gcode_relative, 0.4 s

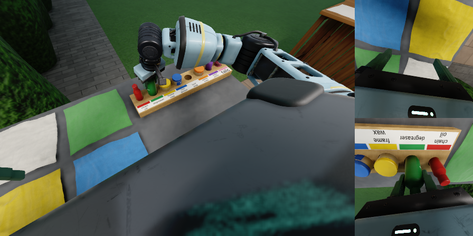R 576 -135 897, 30 8 -95, -25 97 0, 43. L 379 331 984, 0 0 -100, 1 100 0, 110. Base. Head -31 61. Camera 173 -34 1284, 42 -25 -87, -52 -85 0

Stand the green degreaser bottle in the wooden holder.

T1 G91 G1 X0.0 Y0.0 Z0.0 A0.0 B0.0 C0.0 S54.0
